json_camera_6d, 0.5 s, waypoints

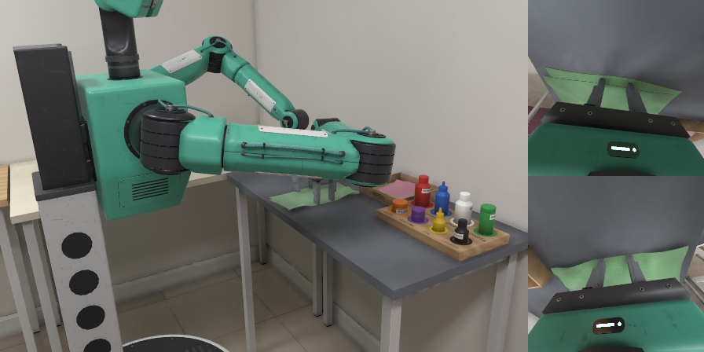R 179 65 1395, 1 92 40, -90 19 -40, 40. L 128 33 1489, 16 98 11, 90 -19 40, 40. Base. Camera 546, -5 -94 -33
{"right": {"position": [0.179, 0.065, 1.395], "rotation": [0.443, 0.354, -0.823, -0.896, 0.188, -0.402], "gripper": 0.040}, "left": {"position": [0.128, 0.033, 1.489], "rotation": [-0.417, -0.033, 0.908, 0.895, -0.187, 0.404], "gripper": 0.040}, "base": [0.000, 0.000, 0.000]}

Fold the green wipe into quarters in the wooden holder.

{"right": {"position": [0.179, 0.069, 1.397], "rotation": [0.439, 0.354, -0.826, -0.898, 0.190, -0.396], "gripper": 0.020}, "left": {"position": [0.127, 0.037, 1.490], "rotation": [-0.418, -0.034, 0.908, 0.896, -0.185, 0.405], "gripper": 0.021}, "base": [0.000, 0.000, 0.000]}
